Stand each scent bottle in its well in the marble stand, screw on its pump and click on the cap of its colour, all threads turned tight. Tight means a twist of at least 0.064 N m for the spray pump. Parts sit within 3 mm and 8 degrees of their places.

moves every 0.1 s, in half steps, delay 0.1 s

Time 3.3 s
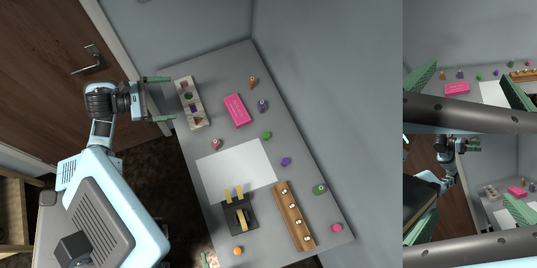C568 R461711244475506597597502524110e457775159 L455690360594529520513524404110e382734393

hold
R500496500 L500496500
R498484499e499476486 L498484499e497484500
R497468500e496456476 L497468500e494470501
R498456499e497444479 L497456500e490456500
R500448500501500498500e501440483 L498448499500500500500e484444500
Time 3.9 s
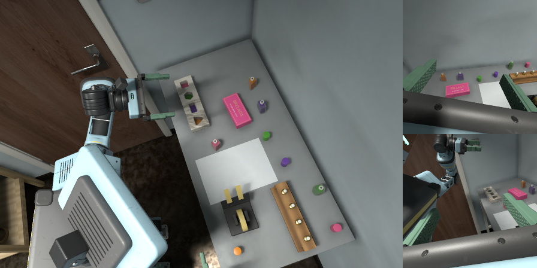C568 R461705244475506597597502525110e457770157 L455685360594529520513524404110e381730393

R500452500e500444487 L498452499e487450500
R500460500e496452492 L500458500e493460499
R500462500e494454492 L500460500e493462499
R500462500e494454492 L499460502501500498500e493462499
R498462499498500499500e494454492 L498462499e493462499
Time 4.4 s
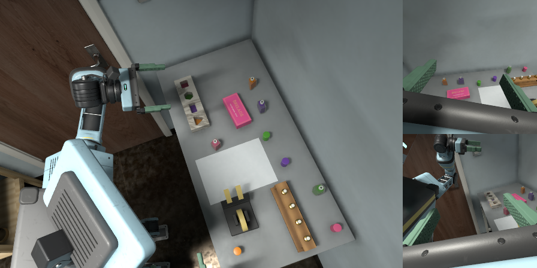C568 R461694244475506597597501525110e456755153 L455673360594529519513524404110e378716393

R498460499e492452494 L498462499e491460498
R500460500e489450491 L500460500e490456500
R502460501e488450490 L502458501e490454500
R503466500e483454489 L503466500e493462499
R503480500500500503500e479466488 L504482501499500502500e498478499
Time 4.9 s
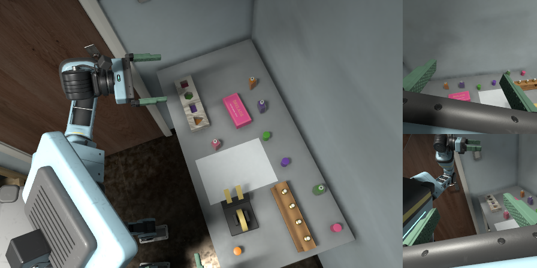C568 R461681244475507597597501525110e454742151 L454661360594528520513524404110e375704393

R504498501e483484489 L506498499e501492498
Le503502500
hold
L497496500500500500500
hold
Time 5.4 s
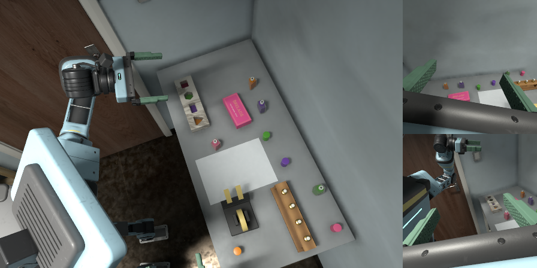C568 R461681244475506597597502525110e451738149 L456661360594529519513524404110e376702392

L500498500
L502498501
L505494504498498496500
L511488506496498492500
L516484508493498489500
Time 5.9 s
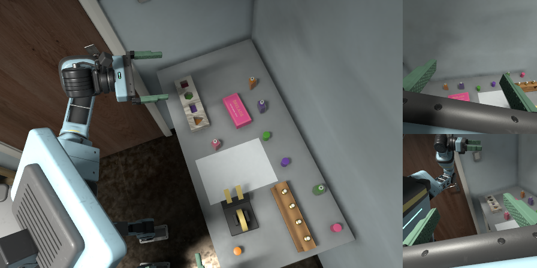C568 R461680244475506597597502525110e451737149 L456659360594527520514522404110e375701392

L521478512491496485500
L525472513491496482500e490496502
L530468517492496478500e490492500
L533464520492496475500
L535462521490496471500
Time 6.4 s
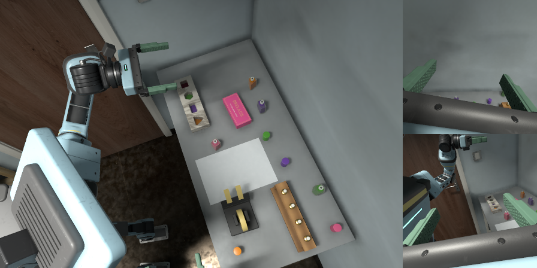C568 R461680244475506597597502525110e451737149 L463652364597513522520512403110e374700392

L535460521491498470500
L536458519494500469500e494494501
L536458519495502468500e493490499
L535460514498504467500e494494501
L535464508503508468500e497496500
